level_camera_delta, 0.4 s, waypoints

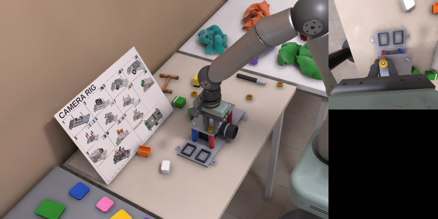R 66 954 921, 0 100 0, -83 0 56, 24. Base. Camera 1063, -7 68 73, 99 10 0

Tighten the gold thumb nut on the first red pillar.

R500500500500520500476
